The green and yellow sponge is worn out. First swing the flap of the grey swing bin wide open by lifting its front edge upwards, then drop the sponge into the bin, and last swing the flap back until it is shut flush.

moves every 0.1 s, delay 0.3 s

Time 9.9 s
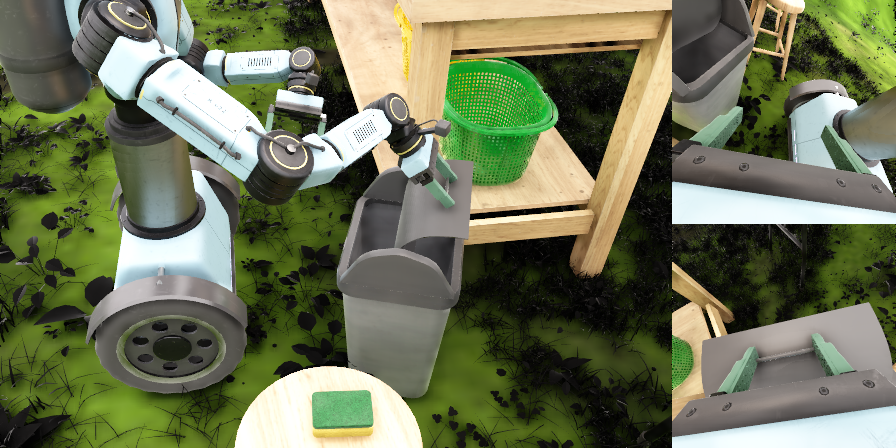C541 R561702513566574486479500402075e477652464 L475716573487556418402480502110e408689629

hold
R500500500
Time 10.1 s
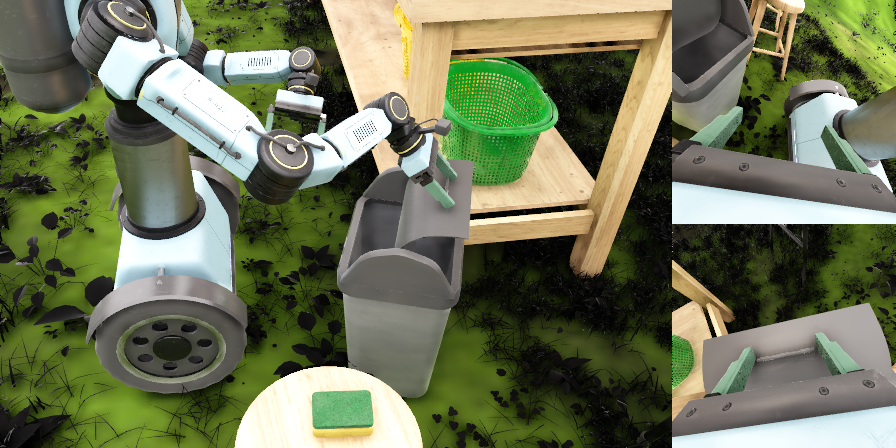C541 R561701513565575487480500402092e477652464 L475716573487556418402480502110e408689629

hold
hold
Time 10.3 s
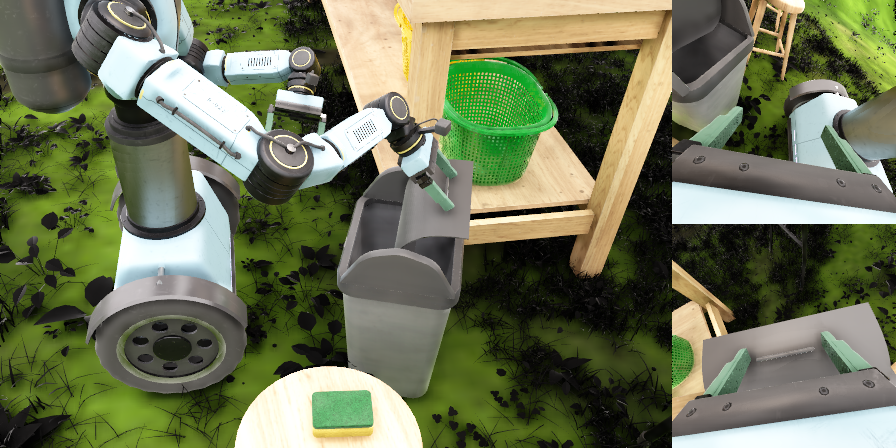C541 R561701513565575486480500402099e477652464 L475716573487556418402480502110e408689629

R495487501500500500507
R489475499500501500511
R483474488501505501500
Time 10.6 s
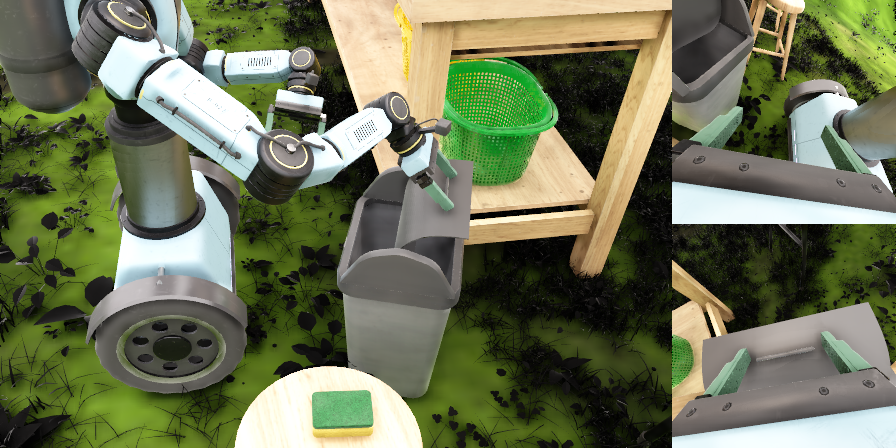C541 R561701513565575486480500402099e478652464 L475716573487556418402480502110e408689629

R479483474502510502500
R477492460502514502500
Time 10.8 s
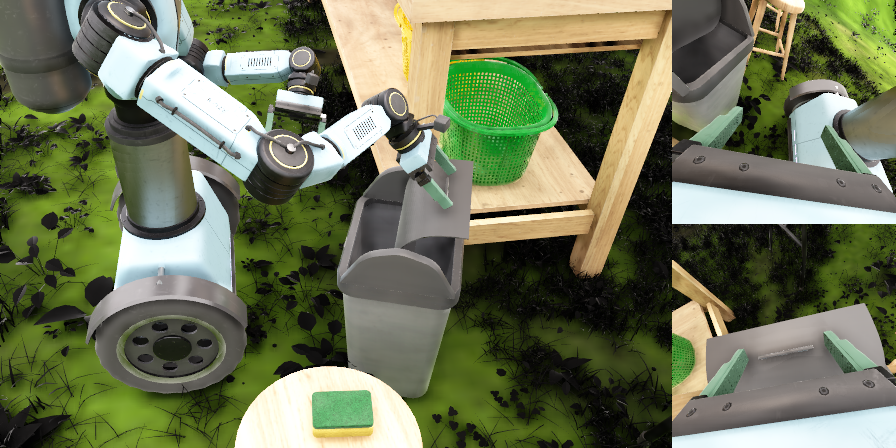C541 R559696513565575486479500402110e477650462 L475716573487556418402480502110e408689629

R477500453502516502500
R477503450503518503500
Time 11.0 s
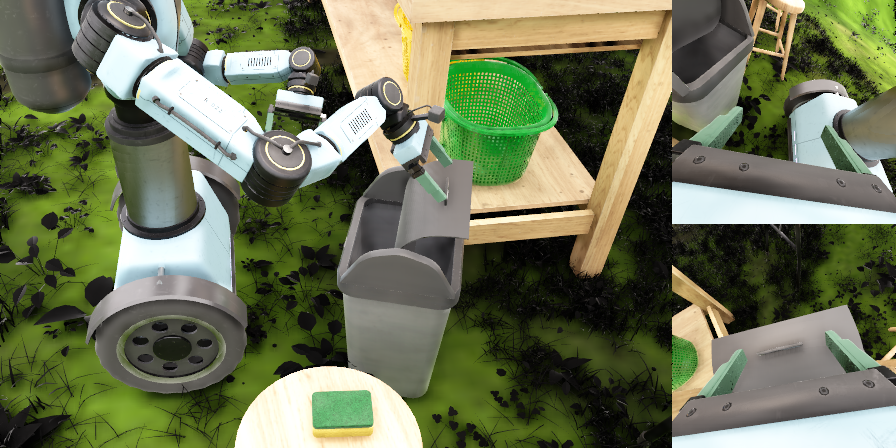C541 R554692508563576483473501404110e476649457 L475716573487555418402480502110e408689629

R476504450503518503500
R477504450503518503500
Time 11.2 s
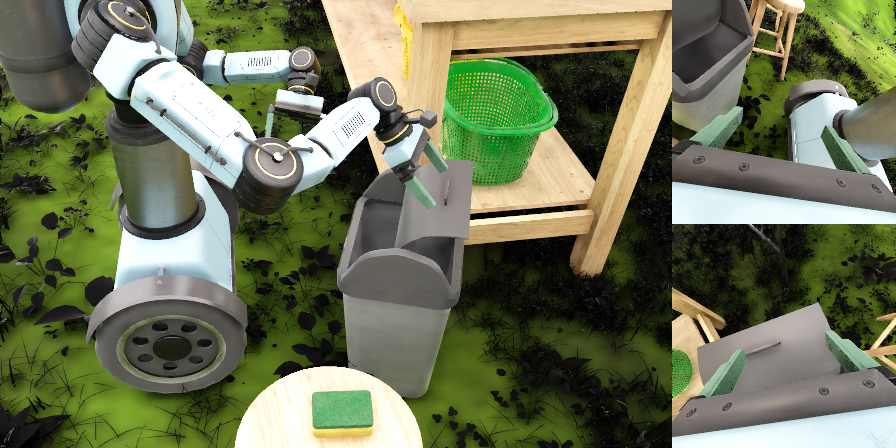C541 R549691498560577477461502408110e472649451 L475716573487555418402480502110e408689629

R477504450503518503500
R476504450502518502500e480489473
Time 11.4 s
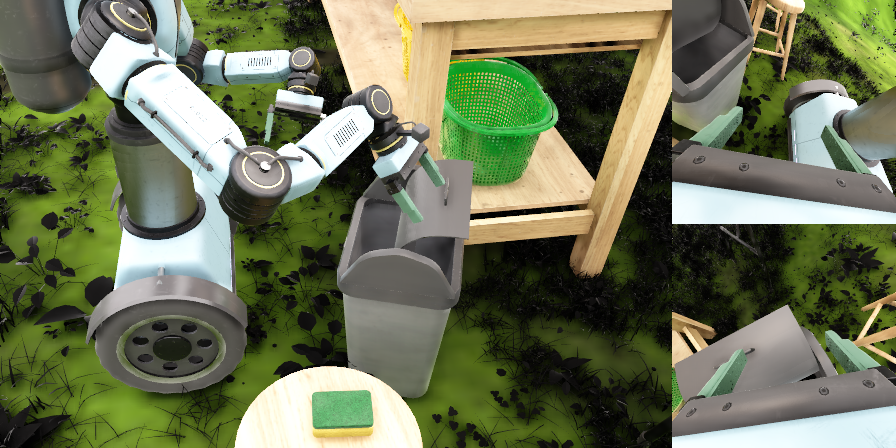C541 R545692490556579473452503412110e470649448 L475716573487555418402480502110e408689629

R476504450502518502500
R476503450503518503500
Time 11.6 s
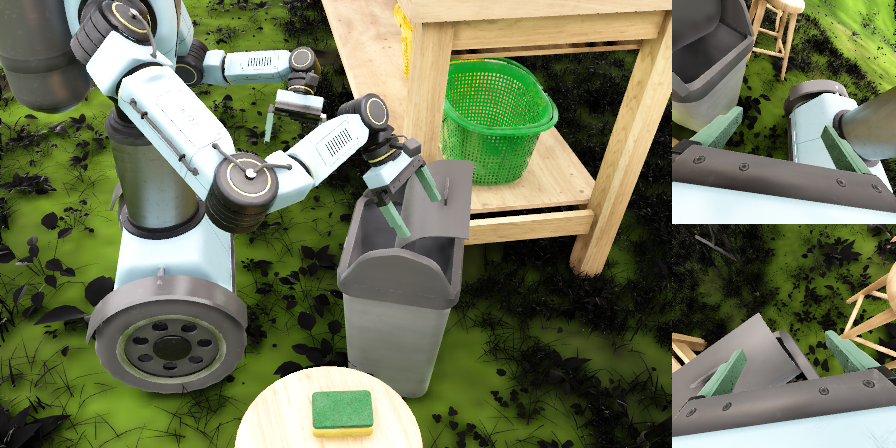C541 R539693477549581466438504422110e463647439 L475716573487555418402480502110e408689629

R476503451503518503500
R476504451503517503500
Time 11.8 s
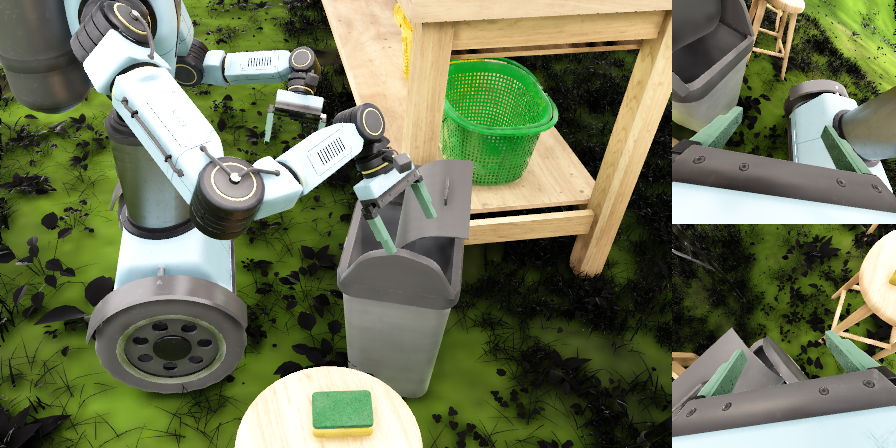C541 R534694466543582461428505431110e459644433 L475717573487555418402480502110e408689629

R476504451503517503500
R476503450502518503500
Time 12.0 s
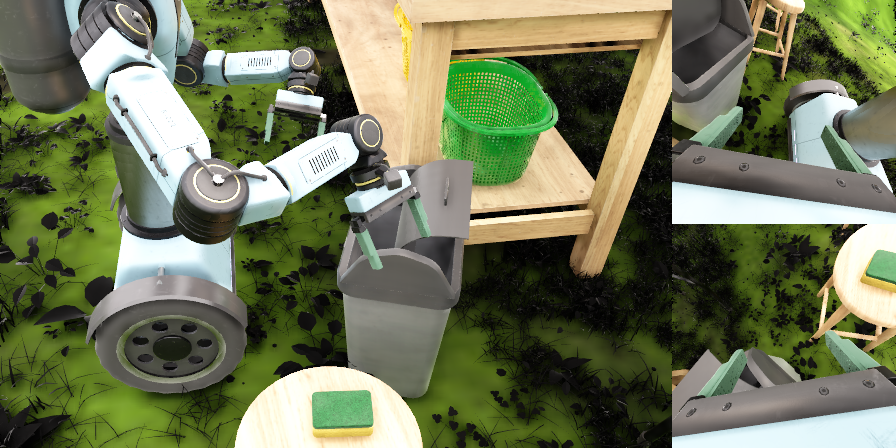C541 R530694458537583459422505438110e456643430 L475716573487556418402480502110e408689629

R476503452502518503500
R476503452503518503500
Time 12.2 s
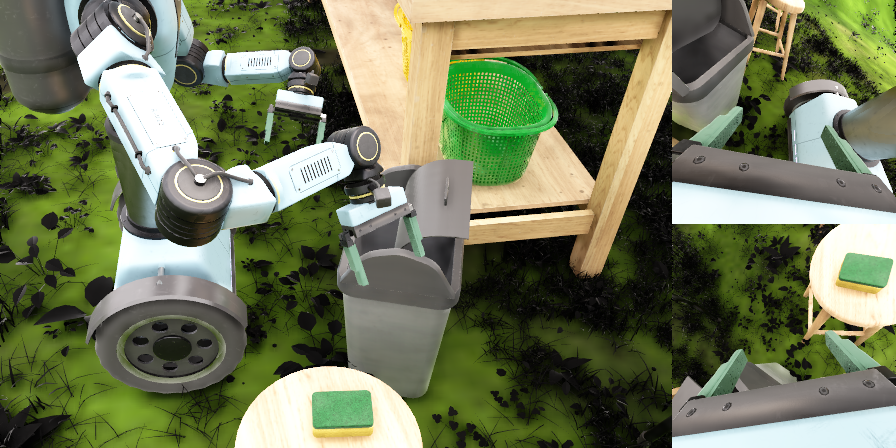C541 R523695445528585456413504452110e449637423 L475716573487556418402480502110e408689629

R476503452503518502500
R476505453503517502500
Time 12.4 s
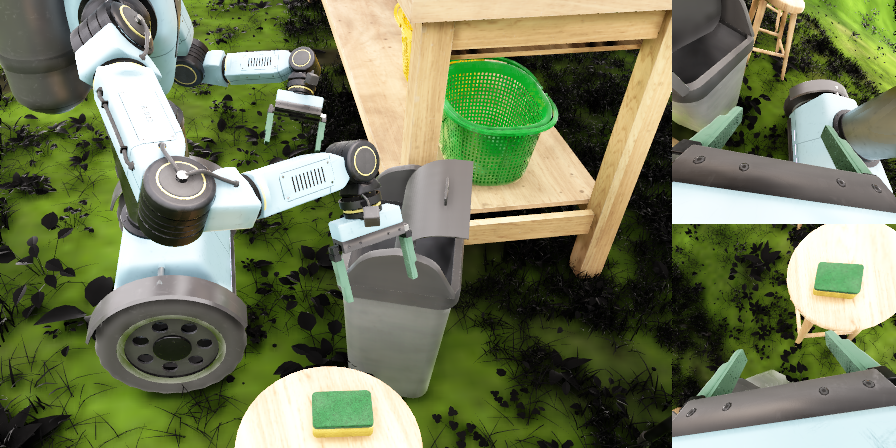C541 R519696437522586454408503461110e447636422 L475716573487556418402480502110e408689629

R477507454502516503500
R483515460501512502500
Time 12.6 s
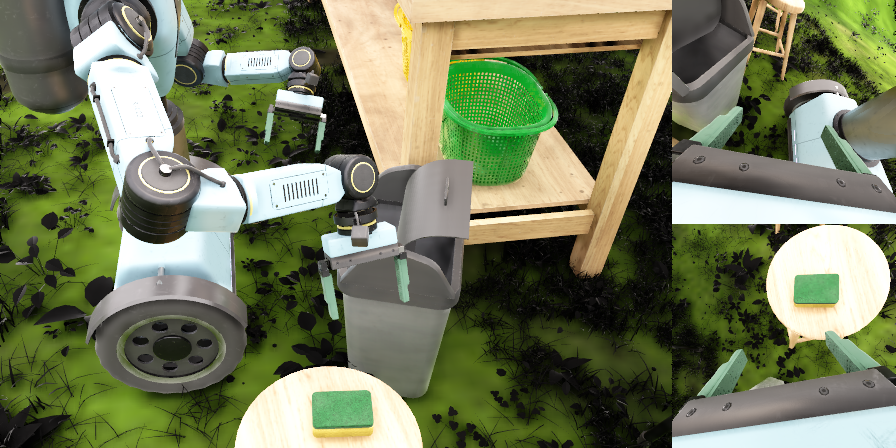C541 R514696426515588454403503474110e443631419 L475716573487556418402480502110e408689629

R490522469501507501500
R496523480
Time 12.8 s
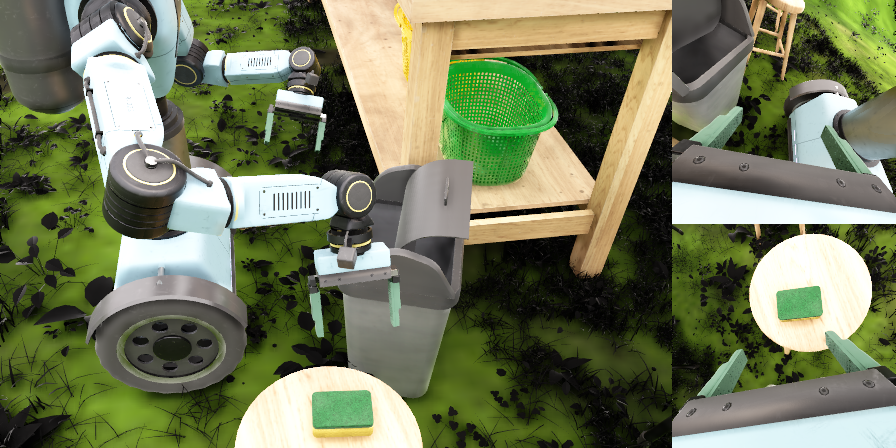C541 R508698414506589455401501489110e438625415 L475716573487556418402480502110e408689629

R499518489500501500500
R500510496
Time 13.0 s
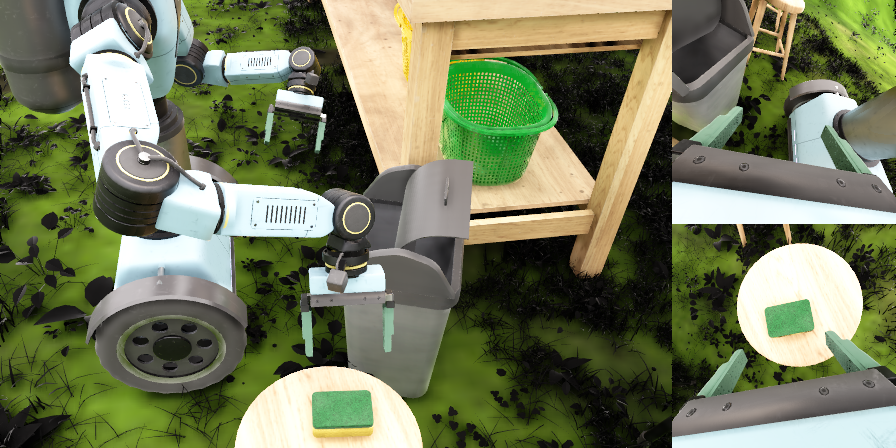C541 R505703407502589455400500495110e437625415 L475716573487556418402480502110e408689629

R500503498
hold
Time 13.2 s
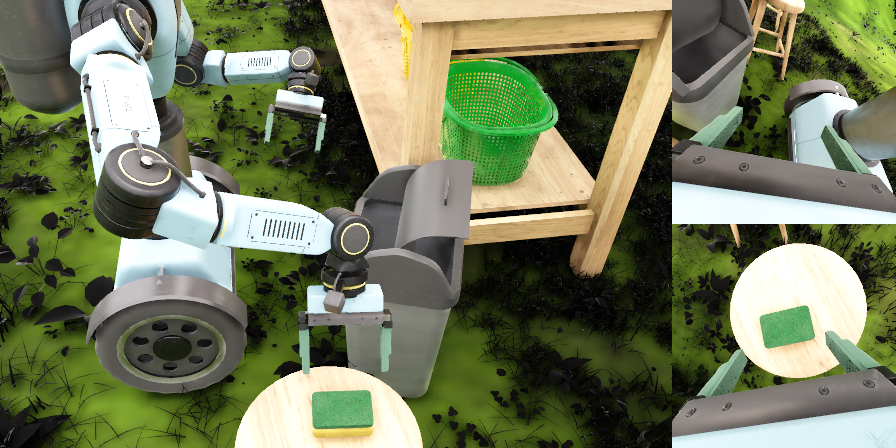C541 R505707404502589455400500496110e437627415 L475716573487556418402480502110e408689629

hold
R499509496
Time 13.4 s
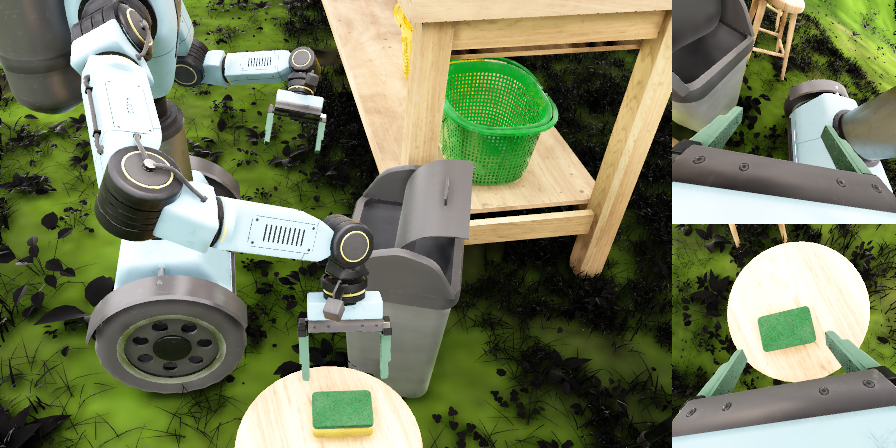C541 R505708404502589455400500496110e437628416 L475716573487556418402480502110e408689629

R498519491
R498523489
R499521489
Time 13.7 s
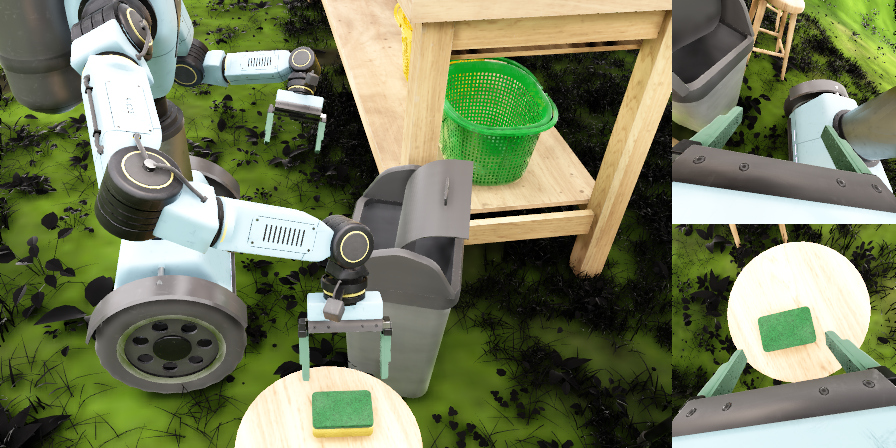C541 R505708404502589455400500496110e437628416 L475716573487556418402480502110e408689629

R500519490500499500500
R500519491
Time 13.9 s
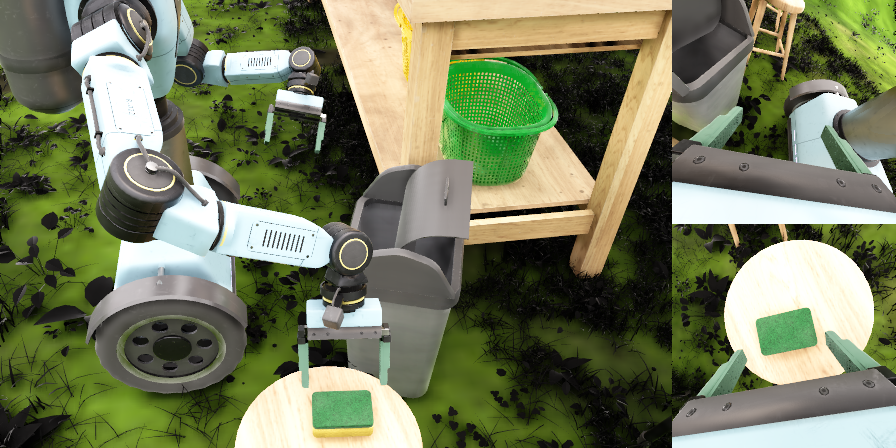C541 R505712402502589455400500496110e438629416 L475716573487556418402480502110e408689629

R500517492500500500500
R500515493
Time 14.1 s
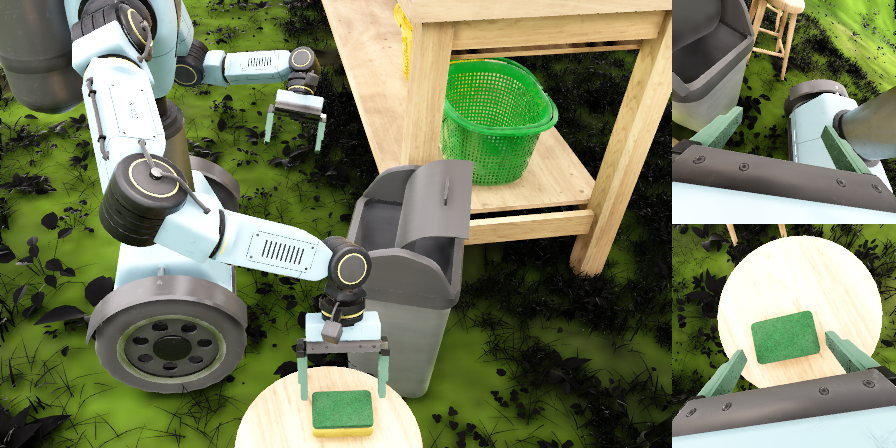C541 R504717399502589455400500496110e438633417 L475716573487556418402480502110e408689629

R500508495
hold
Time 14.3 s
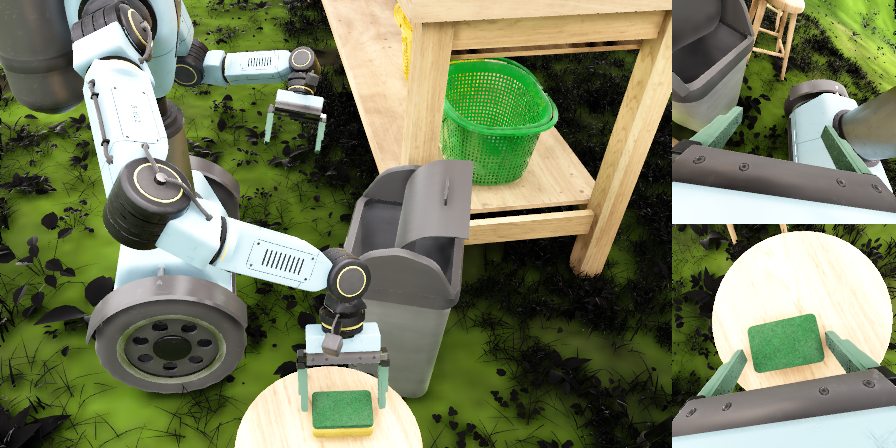C541 R504720397502589455400500495110e439634418 L475716573487556418402480502110e408689629

R500500500
R500500500500500500466
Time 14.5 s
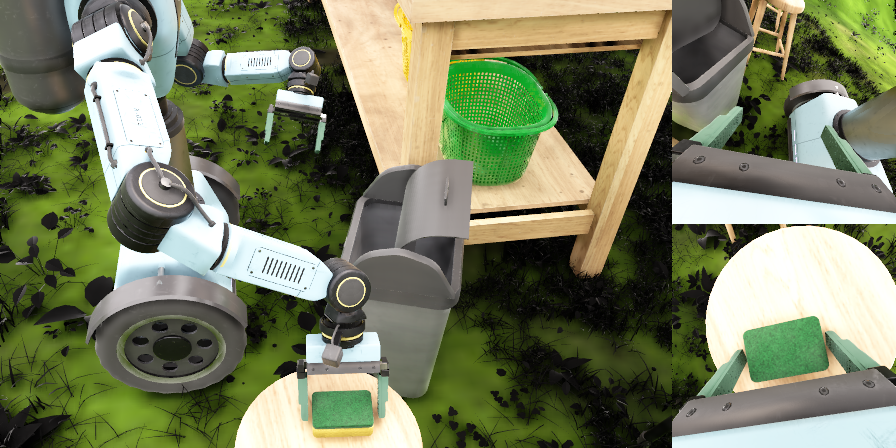C541 R504724396502589455400500496110e440637419 L475716573487556418402480502110e408689629

hold
hold
